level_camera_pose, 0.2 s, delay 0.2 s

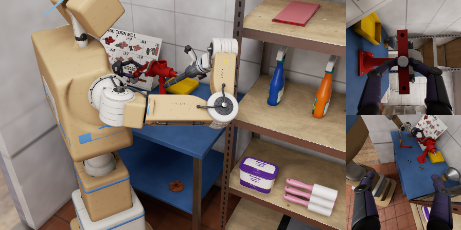R 14 689 1234, -50 63 59, 72 -7 69, 126, tips 0 -74 146, 0 74 147. L -196 929 1761, 100 0 -4, 0 -100 0, 18, tips 0 18 145, 0 -17 146. Base. Camera 1104, -1 57 82, 100 2 0
R504672558450563559572493569126t500500500i500500500 L451732690600500496500400500018t500500500i500500500 B500500500

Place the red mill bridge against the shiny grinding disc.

L452730690600501496501400500003t500485494i500522491
